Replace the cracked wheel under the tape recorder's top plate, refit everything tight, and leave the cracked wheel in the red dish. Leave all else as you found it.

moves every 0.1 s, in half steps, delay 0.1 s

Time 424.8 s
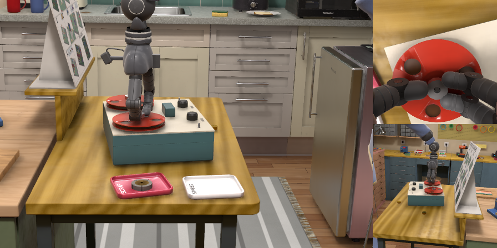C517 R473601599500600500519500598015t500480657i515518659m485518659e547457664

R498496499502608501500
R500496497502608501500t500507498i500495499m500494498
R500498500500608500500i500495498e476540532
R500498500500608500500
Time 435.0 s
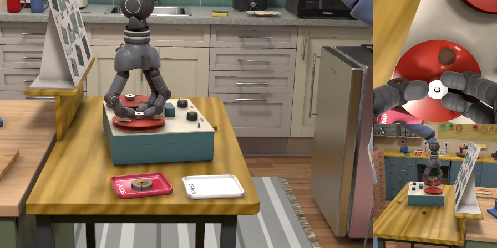C517 R472600599500600500584500554016t500480658i515517660m485520661e537475682

R502462497t500496500i500504499m500504500
R501450498t500494500i500508499m500505499
R501448498t500495501
R500464497i500504500
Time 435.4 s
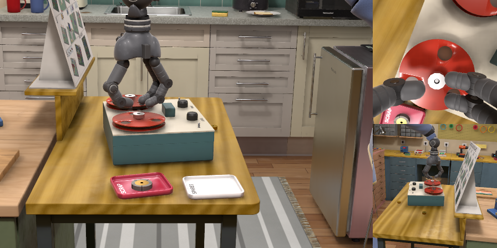C517 R472592599500600500584500553026t500475658i515523660m485524660e539471681

hold
hold
hold
Rm500500501
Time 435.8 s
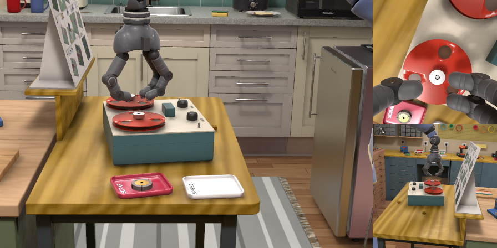C517 R472590599500600500584500554030t500473659i515526660m485526660e541469681

Rt500493507i500507507m500507507
Rt500474518i500527518m500527518
Rt500456520i500550519m500550519
R502498497t500449511i500555510m500555510
hold
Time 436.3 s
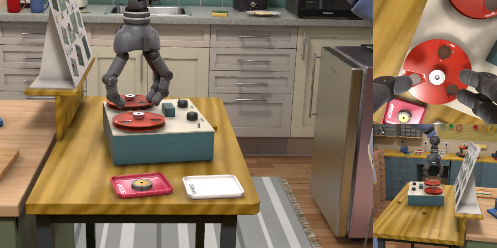C517 R472590599500600500584500554081t500448676i515552678m485552678e541469681

Rt500478497i500518497m500518497
hold
hold
R502482501t500503499i500497499m500496499
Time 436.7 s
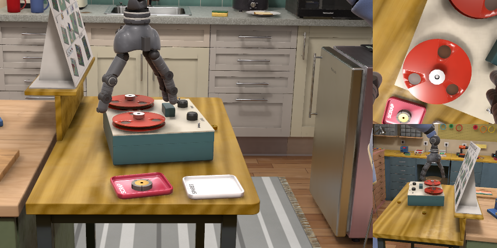C517 R472590599500600500584500554152t500410677i515590678m485590679e541469681

R501470508t500511500i500488500m500488500
R501472531500502500500t500511500i500488500
R501484558500506500500t500510500i500489500m500489500
R499492577500510500500t500508500i500489500m500489500e521498551
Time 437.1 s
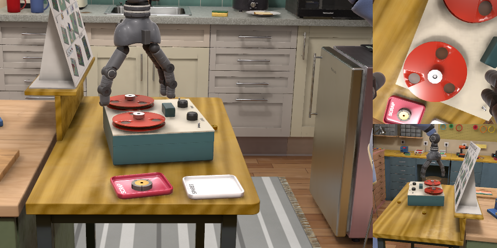C517 R472586602500600500585500553139t500418677i515580678m485580679e543467683

R499496583500510500500i500489500m500489500
R501498581501510498500t500505500i500489500m500489500
R501498581503510500500t500506500i500489500m500489500
R501498581502510501500t500507500i500489500m500489500
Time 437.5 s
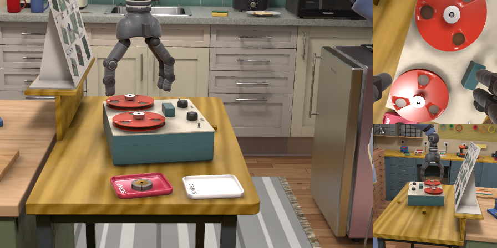C517 R472585619500600500588500547118t500427677i515567678m485567679e548467695

R502496582500510500500t500508499i500489500m500489500e525504552
R501496584500510500500t500509499i500489500m500489500
R499496583503510500500t500509500i500488500m500489500
R501500581503508500500t500509500i500488500m500488500
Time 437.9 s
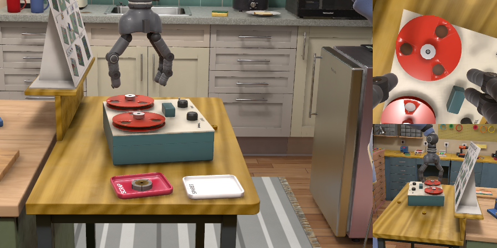C517 R471585637500600499591500541095t500436677i515554678m485554678e554468706

R501498581500508500500t500509500i500488500m500488500
R501498581500510500500t500509500i500488500m500488500e526508542
R499496583502510501500t500510500i500488500m500488500
R501496581503510500500t500512500i500488500m500487500
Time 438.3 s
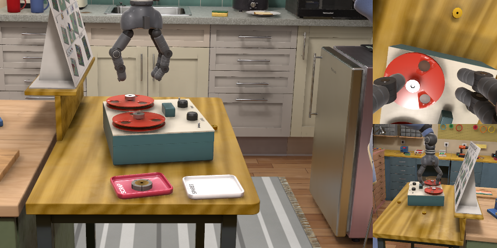C517 R471585655500600499594500534070t500447677i515539678m485540679e560469716

R501496581501510498500t500512500i500494500m500494500
R499502583500510500500t500512500i500495500m500495500
R499508580502510501500t500512500e519512535
R502526570502510501500t500502499i500497499m500496499e511518529
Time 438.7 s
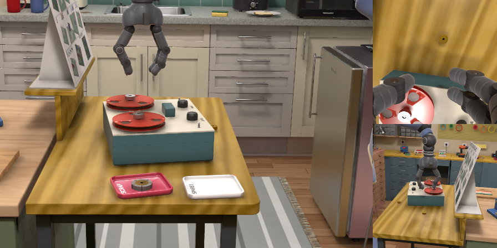C517 R471585673500600499596500528046t500461677i515529678m485529679e565471725

R501544554502508501500t500506498i500494498m500494498e500534530
R500566536503506500500t500502500i500499500m500499500e484564541
R501574516t500508499i500496499m500496499e475572539
R502574504t500512497i500493498m500493498e476560527
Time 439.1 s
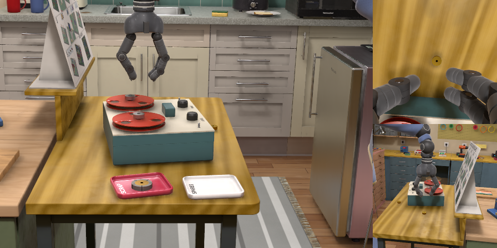C517 R470594685500600500598500522034t500468676i515525677m485525677e566478732

R504560498t500500501i500502500m500501500e482540514
R502544497t500498501i500505501m500505501e487528507
R502530497t500495502i500506502e489522504
R501516498e494516505
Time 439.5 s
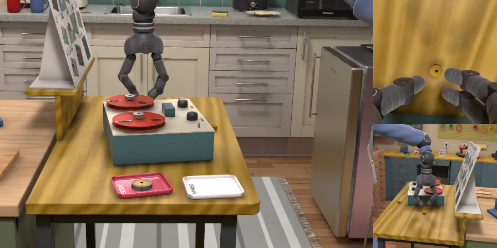C517 R470608686500600501598499522029t500473676i515524677m485524677e562487735

Re496510505
hold
hold
R504514498t500504500i500496500m500497500
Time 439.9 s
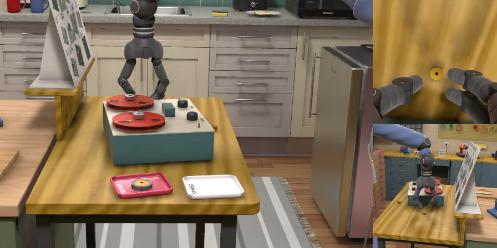C517 R470610686500600501598500521033t500471676i515527678m485527678e562488736

R504528498t500502500i500498500m500499500e491536515
R504538498t500507498i500494498m500495499e489554524
R503536500t500501500i500499500m500499500
R501528498t500506498i500495499m500495499
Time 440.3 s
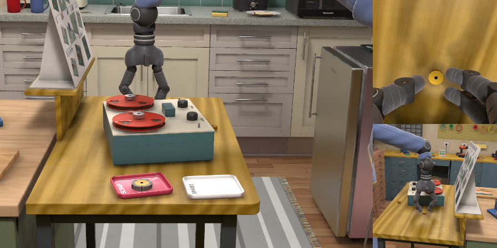C517 R471617686500600501598500521025t500476676i515523677m485524677e561494738

R501514496499500502500t500499501i500501501m500499501
R504506495t500504499i500497499m500497499
Rt500497502i500502501m500501501
R501498498t500498501
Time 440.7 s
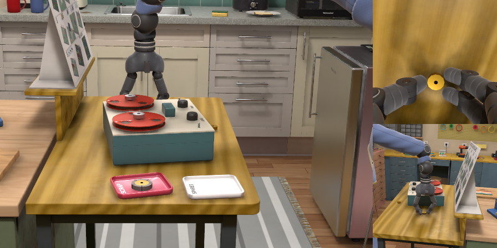C517 R471620686500600500598500521021t500478675i515521677m485522677e560497740

hold
Rt500503500i500497500m500497500
Ri500495500m500495500
Rt500504500
Rt500504500i500495500m500495500
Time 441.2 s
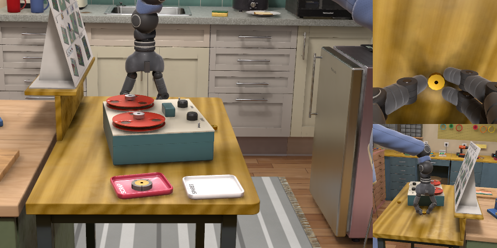C517 R471620686500600500598500522019t500479676i515520678m485521678e560497740

Rt500504500i500495500m500495500
Rt500499500i500500499m500495500
Ri500501500m500495500
Rt500502499i500497499m500499499
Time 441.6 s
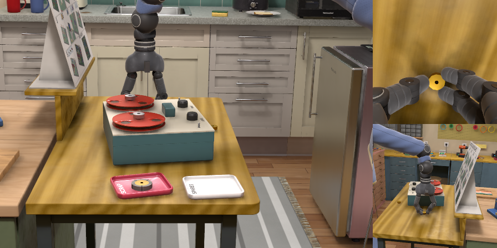C517 R471620686500600500598500521014t500480677i515518678m485515678e560497740

Rt500507498i500494499m500497499
Rt500512496i500491497m500495497
Rt500512496m500493497
Ri500491497
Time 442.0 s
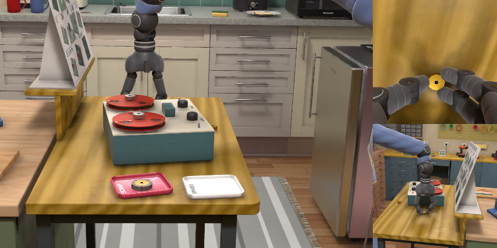C517 R471620686500600500598500521012t500481676i515517678m485514678e560497740

hold
hold
R501474498
R501446498
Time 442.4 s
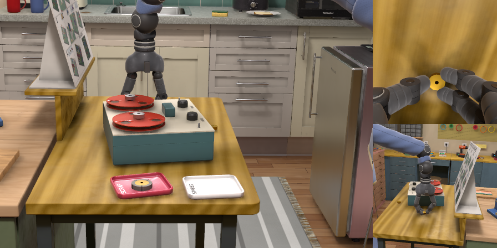C517 R471620686500600500598500521011t500482676i515517678m485514677e560497740

R500414497
R502396497501496498500e518450486
R504386495501470498500t500509497i500492497m500494498e521438479
R509388489500440500500e524434473
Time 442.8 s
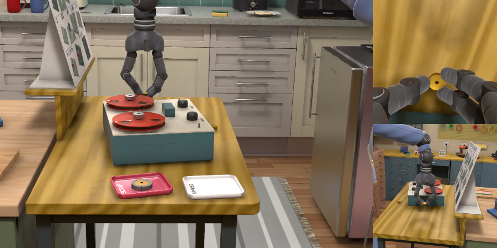C517 R471602686500600500597500525011t500482676i515517678m485514677e564490739

R525406471500414500500e528436474
R543426450501400498500e527440475
R560454432501392498500e524450478
R568480421500390500500e522462484
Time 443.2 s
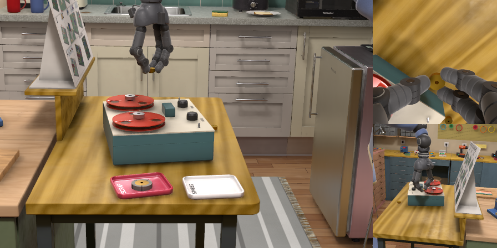C517 R477584679500600500563500577011t500482676i515517678m485514677e570476734

R570496422498390499500e518470486
R564498426498390499500
R556500437500390497500
R545500448498396499500
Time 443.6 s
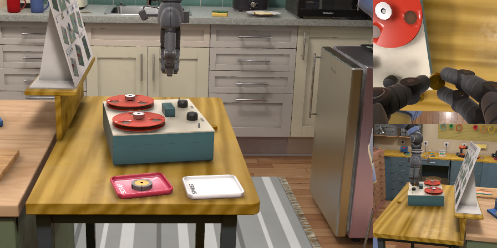C517 R491583664499600500488499599011t500482676i515517678m485514677e575467730

R532502462498418499500e506484489
R521502476498444499500
R513500487498470499500
hold
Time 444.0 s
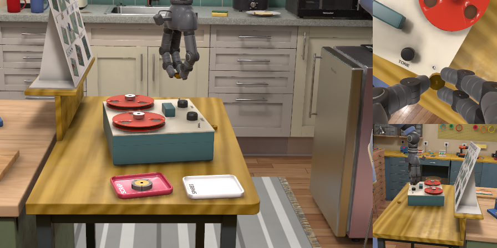C517 R497584657500600500439500580011t500482676i515517678m485514677e576463727

hold
hold
R501516496
R502534497
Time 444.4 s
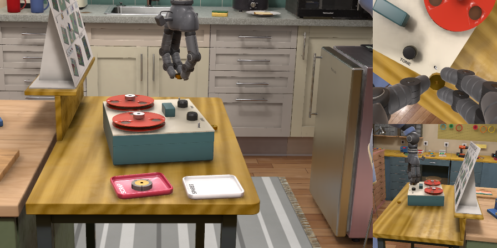C517 R497585657500600500438500579011t500482676i515517678m485514677e577463727

R501544498
R501540498
R502532497
R502520497
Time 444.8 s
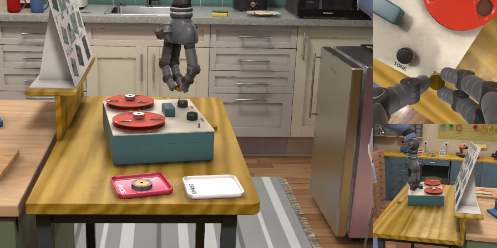C517 R497594657500600500438500579011t500482676i515517678m485514677e573467728

R502508497
hold
R501498498
hold
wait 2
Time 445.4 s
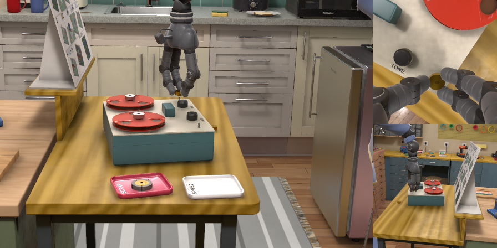C517 R497596657500600500438500579011t500482676i515517678m485514677e571469729

R502500497
R502504497
R502508497
R501508498
R501508498
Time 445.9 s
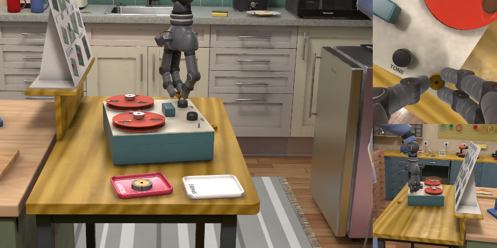C517 R497598657500600500438500579011t500482676i515517678m485514677e571470729

R501508498
R502508497
R502506497
R501506498
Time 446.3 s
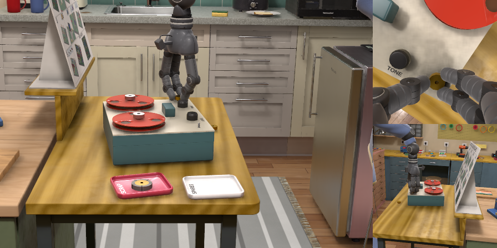C517 R497600657500600500438500579011t500482676i515517678m485514677e570471729

R501506498
R501496498
hold
hold
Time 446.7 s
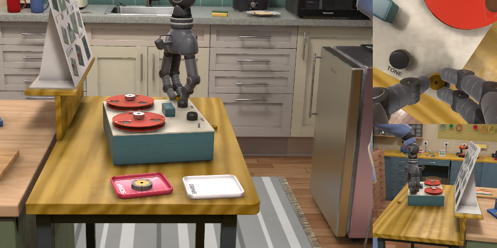C517 R497600657500600500438500579011t500482676i515517678m485514677e570471729

hold
hold
R500498497500542500500
R498498496500582500500
R495498496500600500500e490522510
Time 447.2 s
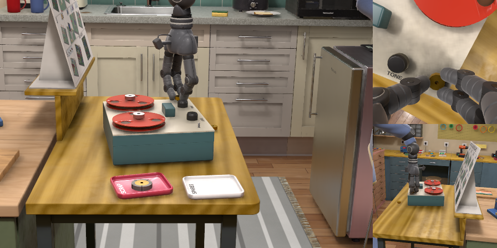C517 R497600657500600499455501589011t500482676i515517678m485514677e570472730

R495498496502600501500
R497498498502602501500
R496498499502602501500e490522513
R496498499500602500500
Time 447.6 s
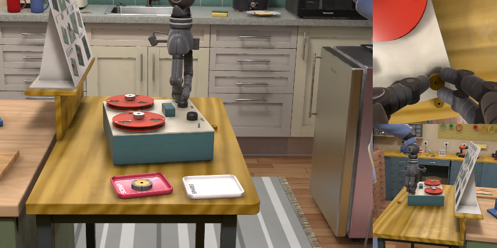C517 R496600657500600499525501597011t500482676i515516677m485514678e568476732

R497498500500604500500e493520510
R497498500500604500500
R498498503503604500500
R498498503503602500500e493522510
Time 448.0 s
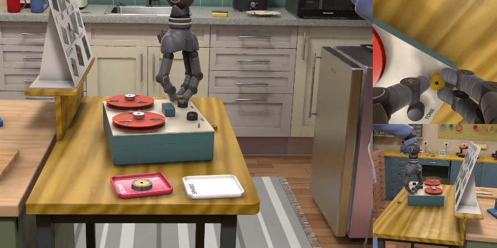C517 R496600657500600499584500554011t500482676i515516677m485514678e567480734

R499498502502600501500
R500498503502600501500e497518510
R500498503500600500500
R500498503500600500500
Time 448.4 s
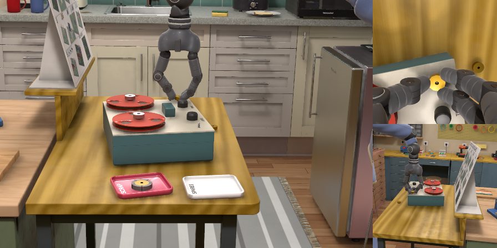C517 R495600657500600500599500484011t500482676i515516678m485515678e566484736

R502498504502598501500e495518509
R503498502503598500500
R504498501501600498500t500508497m500492497e495516506
R504498501500600500500
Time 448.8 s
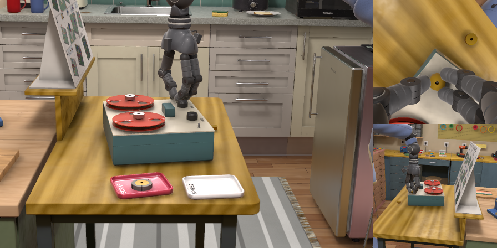C517 R495600658500600500564500424011t500483676i515517678m485515678e565487738

R504498501500598500500
R504498501500598500500e495518509
R506498499500598500500
R504498498503598500500e495514506
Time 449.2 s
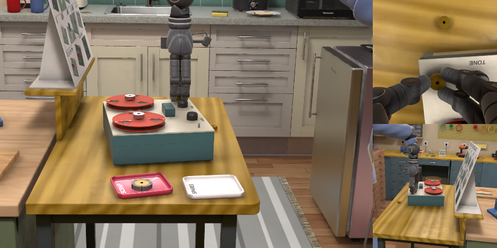C517 R496600658500600500498500400011t500483676i515517678m485515678e564491740

R504498498501598498500
R504498495500598500500e502494497
R505498496500596500500e508480493
R504496495502596501500
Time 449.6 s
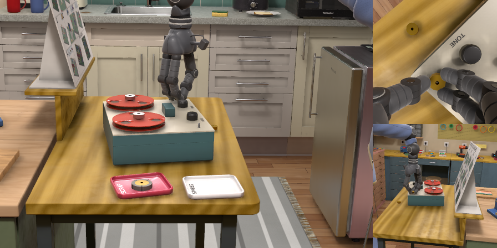C517 R497600658500600500434500425011t500483676i515517678m485515677e564492741

R504498495500596500500e498512506
R502498497500598500500
R501496496500598500500e495516506
R501498496500576500500
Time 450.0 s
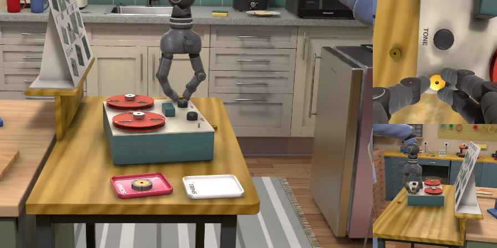C517 R497600658500600500401500486011t500482676i515517678m485514677e564492741

R501498496500540500500
hold
hold
hold
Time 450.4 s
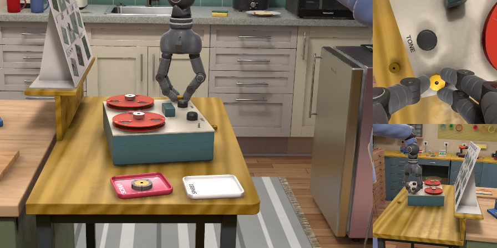C517 R497600658501600499401501512011t500482676i515516678m485514677e563493741

R501496498502496501500t500504498i500497499m500497499e504492498
R501496498502494501500t500499500i500499500m500499500e506484495
R502498497500492500500t500499500i500502500m500502500e508480493
R502498497500486500500t500498500i500503500m500503500e508480493
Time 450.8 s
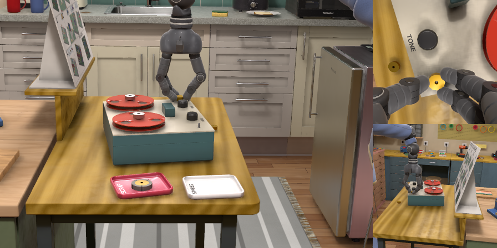C517 R497600658500600500400500509013t500480677i515517678m485514678e564491740

R501496498500456500500t500497500i500504500m500504500
R501496498500422500500t500497500i500504500m500504500e505488496
R500498500500406500500i500502500
R500496500500402500500e506484495
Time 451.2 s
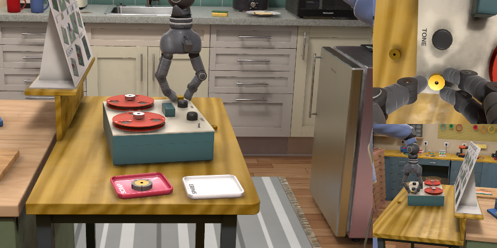C517 R497600658500600500404500470020t500477677i515521678m485519678e565487738

R502496501500402500500m500502500
R500496500500402500500m500502500e506484495
R500498500500400500500t500499500i500501500m500502500
R498496499500400500500e503486492
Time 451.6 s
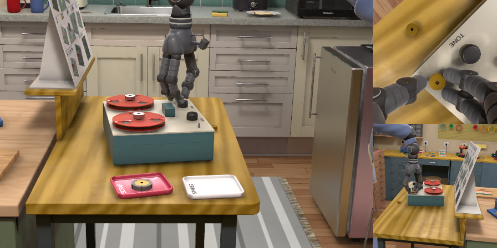C517 R496600658500600500447500415022t500477677i515521678m485521678e566484737

R500498497500402500500
R500498497500404500500
R500498497500408500500
R500496497500408500500
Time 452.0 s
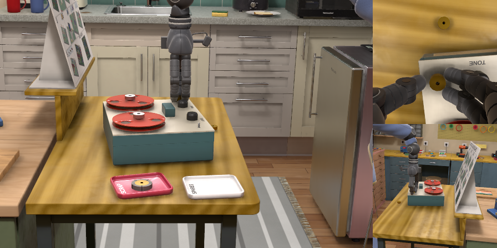C517 R496600659500600500515500401024t500476677i515522678m485522678e567481735

R500496497500406500500
R501498496500402500500
R499498494500402500500e502486491
R501498496500402500500
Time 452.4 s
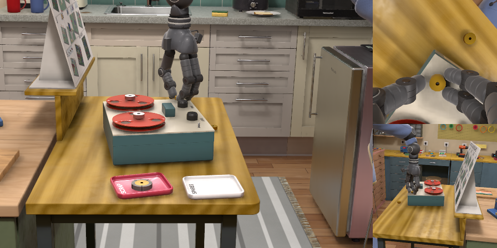C517 R496600658500600500574500433024t500476677i515522678m485522678e567479734

R501496496500400500500e506482489
R501498496500398500500
R501496496500398500500e504482488
R502498494499398502500
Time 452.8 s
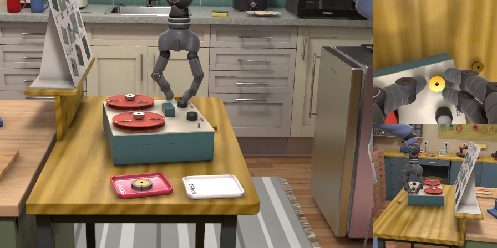C517 R495600658500600500600500499024t500476677i515522678m485522678e568475731

R504498495499398502500e507480488
R502498497500396500500
R502496497500396500500
R504496495500396500500e506484489
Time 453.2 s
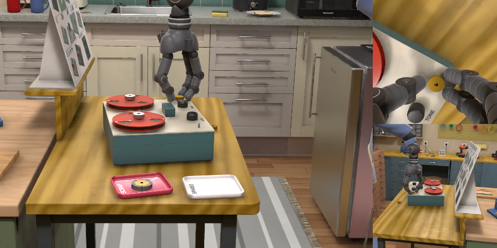C517 R495600657500600500574500568024t500476677i515522678m485522678e569470728

R505498496500398500500
R505498496500398500500e507480485
R504498498500398500500
R504496498500396500500e507480485
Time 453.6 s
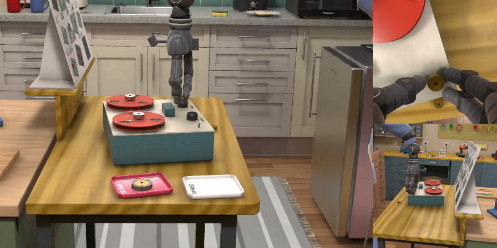C517 R496600657500600500508500600024t500476677i515522678m485522678e570466724

R504498498500396500500
R504498498500396500500e507482485
R503498500500398500500
R503498500498414499500e504484485
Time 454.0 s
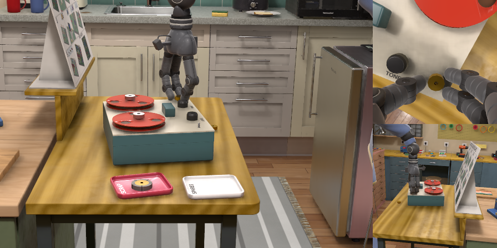C517 R497600657500600500438500578024t500476677i515522678m485522678e572461720

R503498500498452499500
R501498498500484500500
hold
hold
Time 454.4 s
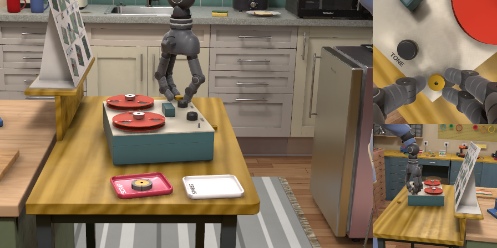C517 R497600657500600500417500556024t500476677i515522678m485522678e573459718

R502498497500504500500t500505500i500496500m500496500e496512512
R502498497500506500500e494522521
R501498498500508500500t500505500i500496500m500496500e493526525
R500498497502514501500t500501500i500496500m500496500e491532528
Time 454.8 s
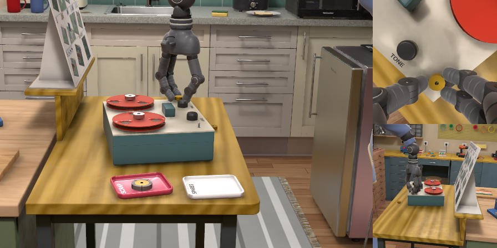C517 R497600657500600499419501558017t500479677i515519678m485519678e573460720

R501498496502544501500i500495500m500496500e479568554
R499498494500578500500i500501500m500496500e474586566
R498500499500596500500t500502499i500499499m500499499
R500498497500600500500t500506498i500497499m500497499
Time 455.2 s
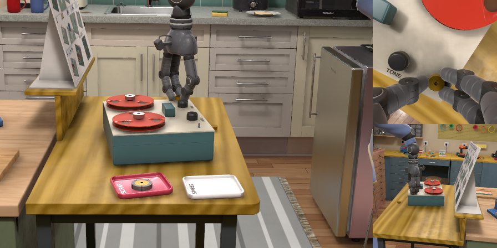C517 R496600657500600499447501585015t500479677i515517678m485516678e569472729

R499498494502600501500t500511496i500493498m500496498
R499498494503600500500t500512496i500493498m500495498e490522510
R498498499501600498500m500494498
R498498499500600500500e494520511
